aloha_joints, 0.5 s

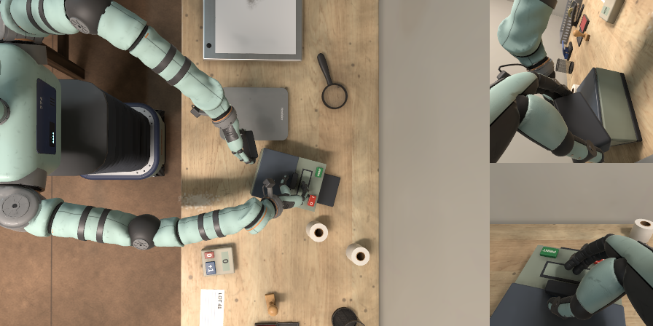R joints 87 33 -36 38 78 -62 70, 796 -174 108, 21 62 -76, 91 -41 -7, 42, tips 13 12 104, 18 65 105, 3 69 105. L joints 139 24 -140 74 -118 -16 -117, 653 -70 144, 51 -10 -86, -20 95 -23, 74, tips 13 3 105, 17 -84 105, 3 -84 105. Torso joints 199. Camera 612 -124 1048, 4 1 -100, 100 0 4
[2.429, 0.415, -2.451, 1.289, -2.067, -0.283, -2.044, 0.92, 0.013, 0.003, 0.105, 0.017, -0.084, 0.105, 0.003, -0.084, 0.105, 1.512, 0.583, -0.627, 0.655, 1.369, -1.085, 1.220, 0.53, 0.013, 0.012, 0.104, 0.018, 0.065, 0.105, 0.003, 0.069, 0.105, 0.199]

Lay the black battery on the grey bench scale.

[2.406, 0.474, -2.548, 1.276, -2.210, -0.234, -1.188, 0.74, 0.015, -0.043, 0.099, 0.016, -0.050, 0.104, 0.003, -0.066, 0.104, 1.456, 0.769, -0.604, 0.962, 1.369, -1.155, 1.266, 0.75, 0.013, 0.003, 0.105, 0.018, 0.075, 0.106, 0.003, 0.075, 0.106, 0.198]
